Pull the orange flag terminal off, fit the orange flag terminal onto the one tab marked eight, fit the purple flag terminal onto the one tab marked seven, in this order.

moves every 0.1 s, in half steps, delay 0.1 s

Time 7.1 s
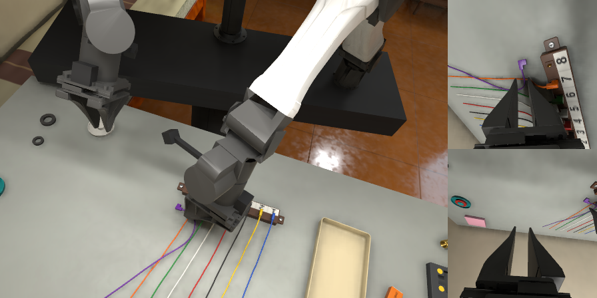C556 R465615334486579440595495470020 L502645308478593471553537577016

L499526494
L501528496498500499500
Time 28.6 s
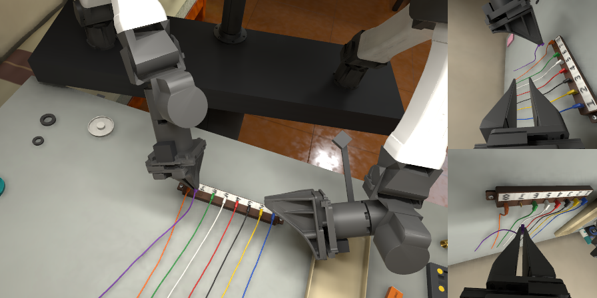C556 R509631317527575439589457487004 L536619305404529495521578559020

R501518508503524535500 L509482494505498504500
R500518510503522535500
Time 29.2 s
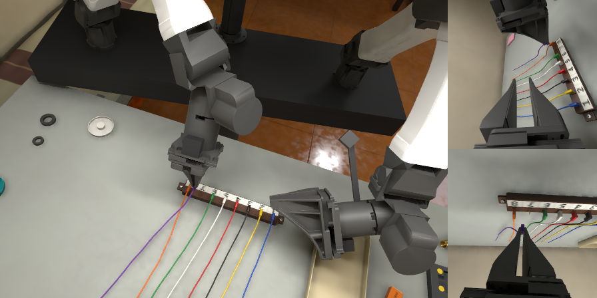C556 R509635320491579440593486467004 L537618305404529495519576563020

R510514500501502506500
R507510500502500504500
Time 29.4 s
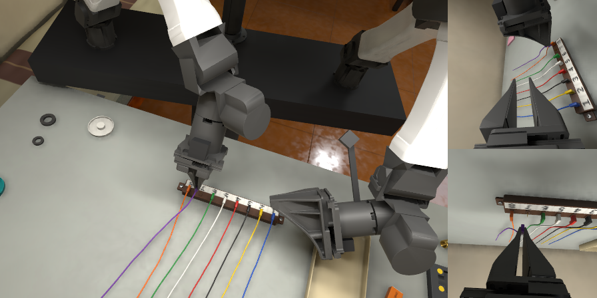C556 R511636319488579440594488467004 L537618305404529495519576563020

hold
hold
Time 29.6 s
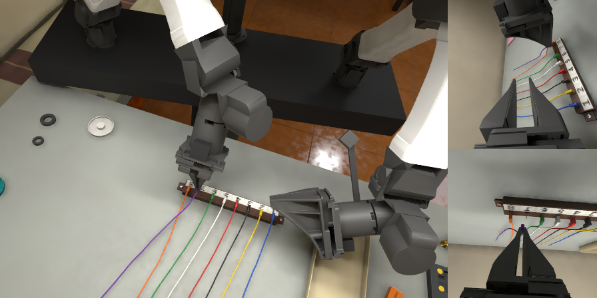C556 R511637319488579440594489466004 L537618305404529495519576563020

hold
R506506499
R510510500502498501500
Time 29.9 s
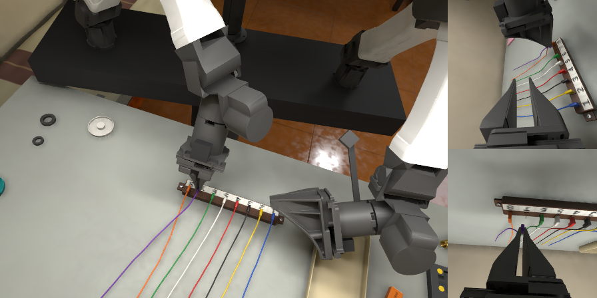C556 R511637319488579440594489466004 L537618305404529495519576563020

R510512500
R509512502502498501500
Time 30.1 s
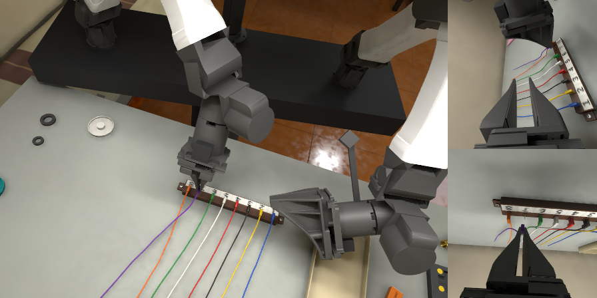C556 R512638319488579440594489467004 L537618305404529495519576563020

R510510500
R510508500
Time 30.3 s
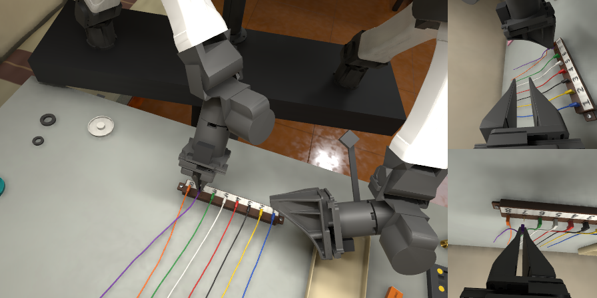C556 R512638319488580441594490467004 L537618305404529495519576563020

hold
hold
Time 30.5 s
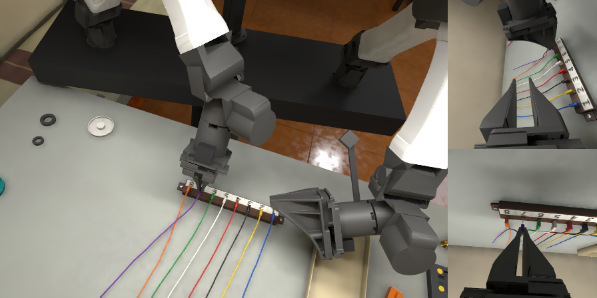C556 R512639320488580441594490467004 L537618305404529495519576563020

hold
R502510501502500501500
R498516503503500502500
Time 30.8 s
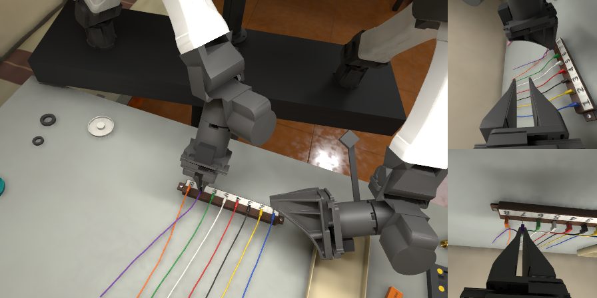C556 R513639320488580441594490467004 L537618305404529495519576563020

R494522511506498505500
R491526518508498506500
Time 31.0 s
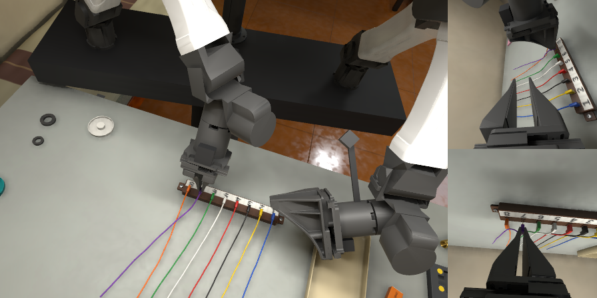C556 R512640320488580441594491467004 L537618305404529495519576563020

R488526519
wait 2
R487544513510502503500
R487562510513504500500
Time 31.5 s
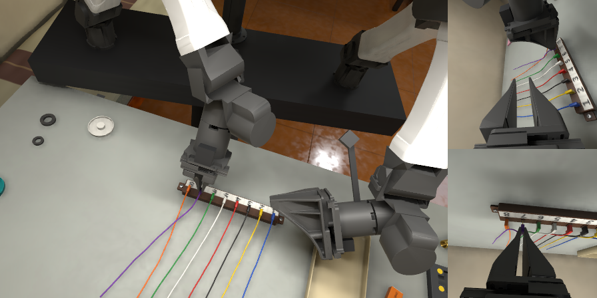C556 R513640320488580441594491467004 L537618305404529495519576563020

R490576513518504496500
R487596513524504495500
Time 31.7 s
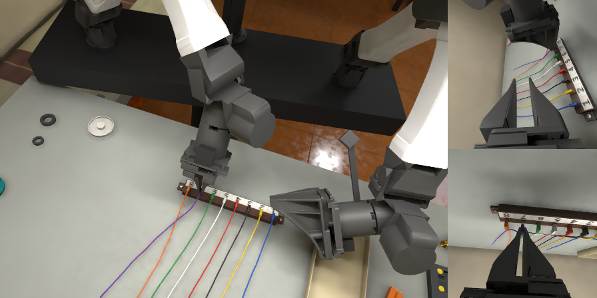C556 R512641319488580442594490467004 L537618305404529495519576563020

R483616525526504499500
R478630539524504501500
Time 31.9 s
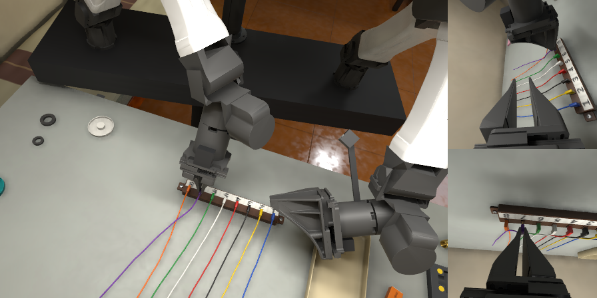C556 R512642319489582443594490467004 L537618305404529495519576563020

R478628546518504503500
R477622550515504504500
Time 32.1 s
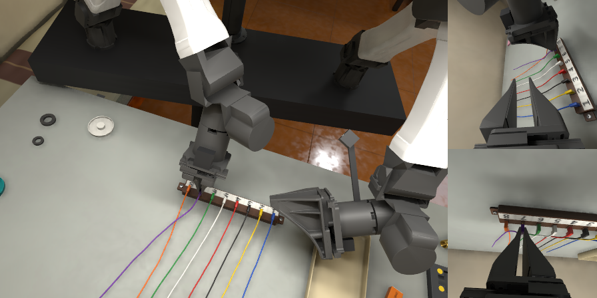C556 R512642319489582444594490467004 L537618305404529495519576563020

R475626546522504504500
R471626541530502503500
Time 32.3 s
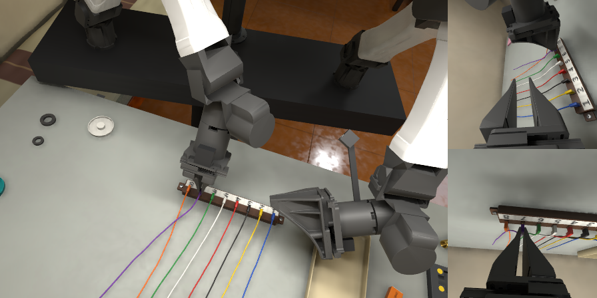C556 R512642320488579440594490467004 L537618305404529495519576563020

R476608535529502502500
R484584528522502501500
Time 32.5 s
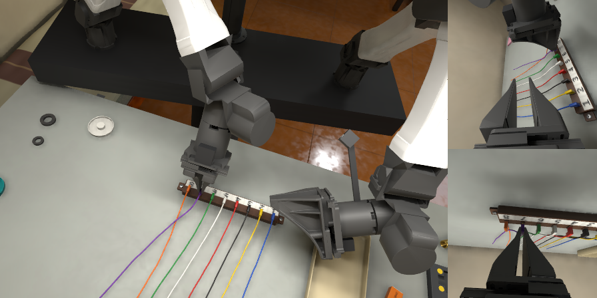C556 R512642320487579440594490467004 L537618305404529495519576563020

R490562520516500499500
R495538514511500499500
R502506504504498498500
R507478498497498498500
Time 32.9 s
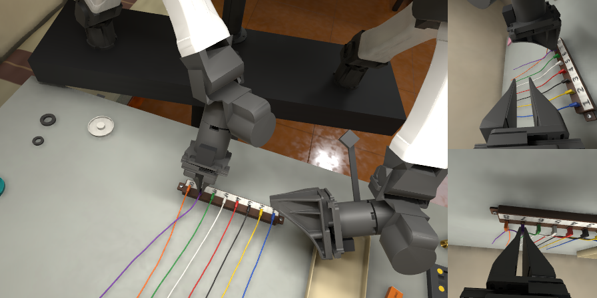C556 R512641319487579440594491468004 L537618305404529495519576563020

R508474496
R506474495
R508476496
hold
R505482496
R496516502505502496500
R488552506515504497500
R488574509521506496500
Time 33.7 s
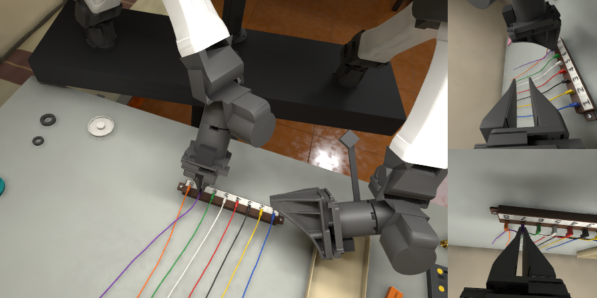C556 R512641319487579440594491468004 L537618305404529495519576563020

R484594511524506495500
R477616520524508498500
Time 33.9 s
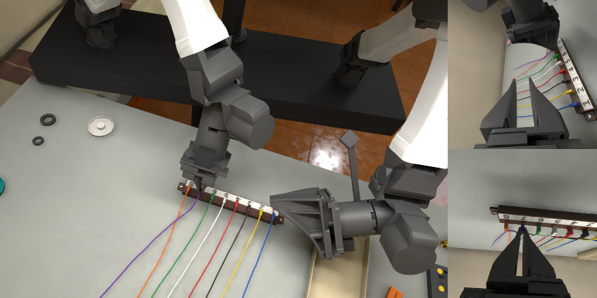C556 R512642319488581443594490467004 L537618305404529495519576563020

R470632533524508501500
R472630539520506503500
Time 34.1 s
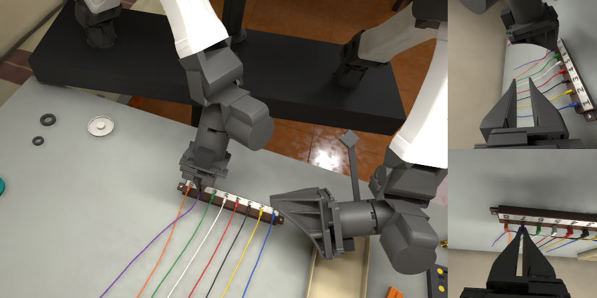C556 R512642319489582444594490467004 L537618305404529495519576563020

R475626546516504505500
R472630544519504505500
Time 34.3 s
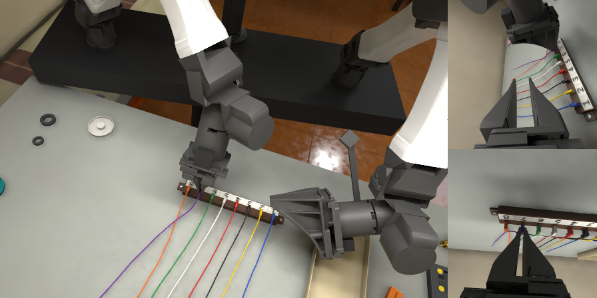C556 R512643320489581442594490467004 L537618305404529495519576563020

R471626538528504503500
R477608533526504502500
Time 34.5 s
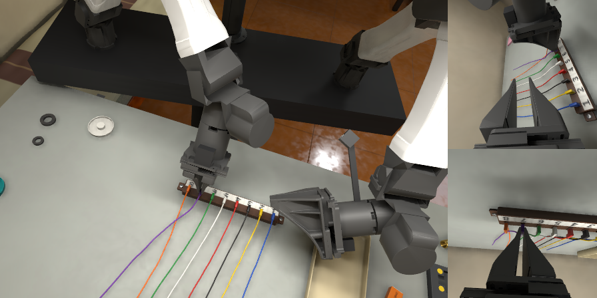C556 R512643320488580441594490467004 L537618305404529495519576562020

R485582526520502500500
R493560520513500500500
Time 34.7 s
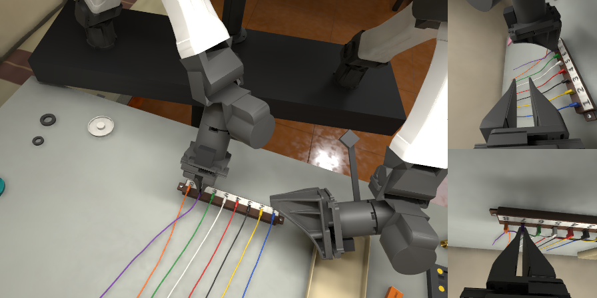C556 R512642319487580441594491467004 L537618305404529495519576562020

R499536512508500499500
R504502505501498498500
R510470500497498498500
R508466499497498498500
hold
R508470496495498496500
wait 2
R505470496497498498516
hold
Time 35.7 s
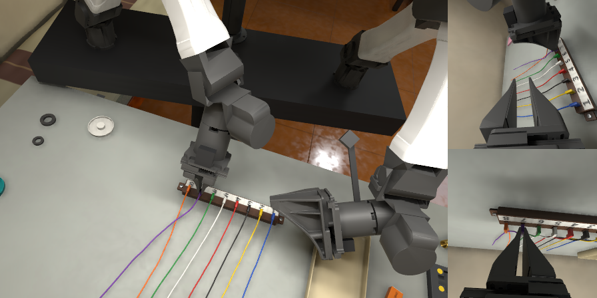C556 R513641320487579440594491468004 L537618305404529495519576562020

hold
hold
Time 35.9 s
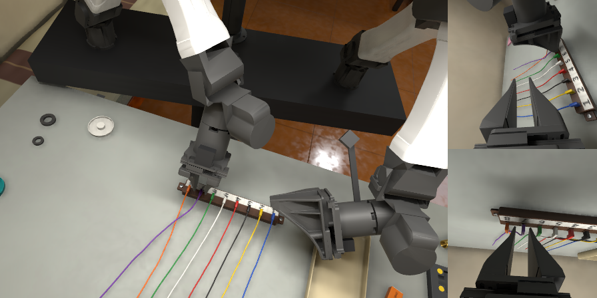C556 R512641320487580441594492468020 L537618305404529495519576562020

R509472494
R509468494
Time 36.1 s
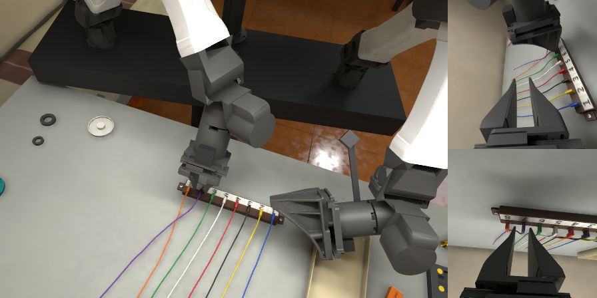C556 R512640320487579441594491468020 L537618305404529495519576562020

R510458497495500496500
R509444504
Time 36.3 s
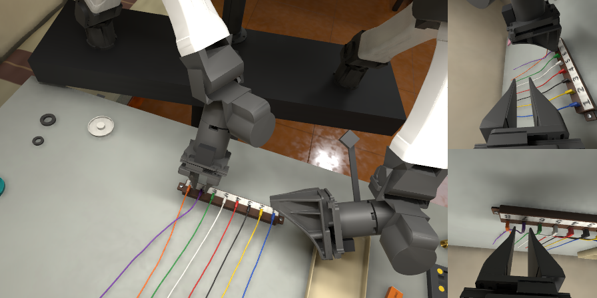C556 R512640320487579441594491468020 L537618305404529495519576562020

R508436516
R508430526497500498500
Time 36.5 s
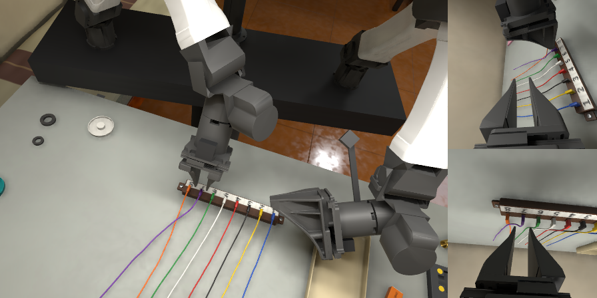C556 R513636320488579440594490468020 L537618305404529495519576562020

R510428530
R509438524
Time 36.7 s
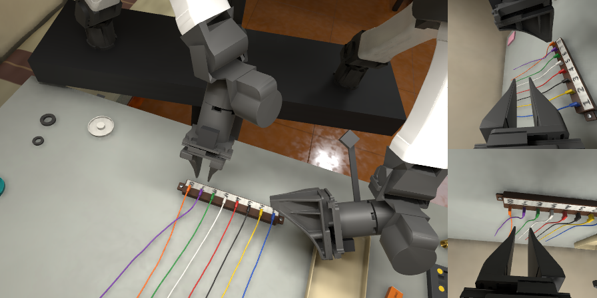C556 R513630323488579440594490468020 L537618305404529495519576562020

R506452515
R505470506
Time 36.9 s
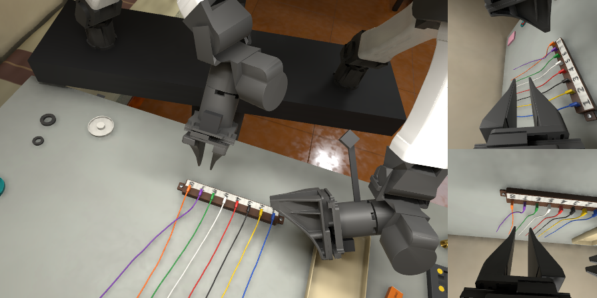C556 R514626326488579440594490468020 L537618305404529495519576562020

hold
R504482498
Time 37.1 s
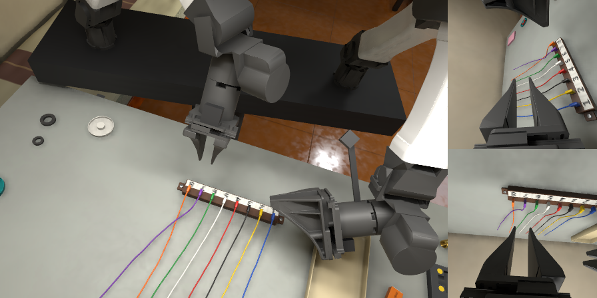C556 R514623327488579440594490468020 L537618305404529495519576562020

hold
hold
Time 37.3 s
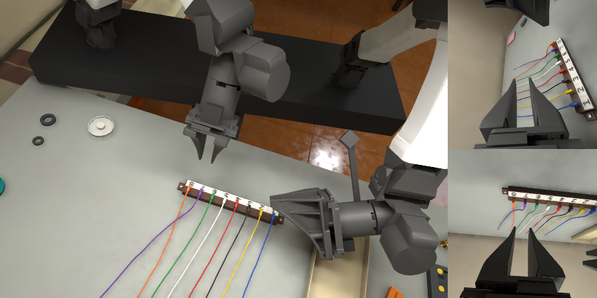C556 R514623327488579440594490468020 L537618305404529495519576562020

hold
hold
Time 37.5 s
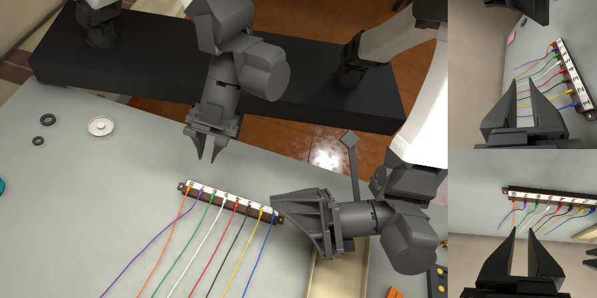C556 R514623327488579440594490468020 L537618305404529495519576562020

hold
hold
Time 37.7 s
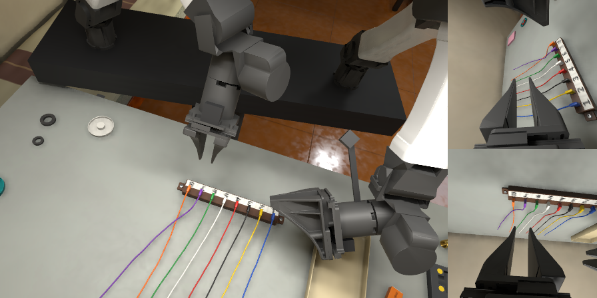C556 R514623327488579440594490468020 L537618305404529495519576562020

hold
hold
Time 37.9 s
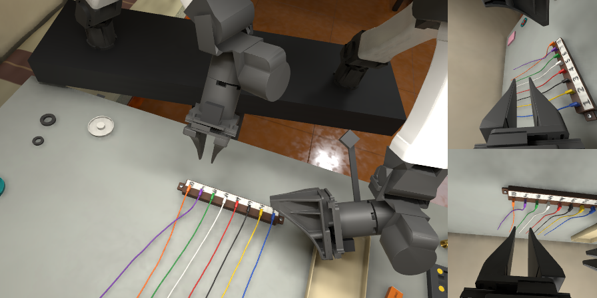C556 R514623327488579440594490468020 L537618305404529495519576562020

hold
hold
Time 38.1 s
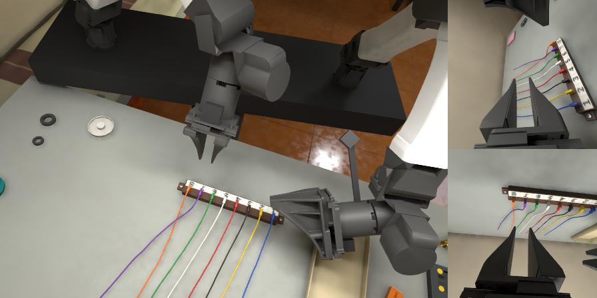C556 R514623327488579440594490468020 L537618305404529495519576562020

done
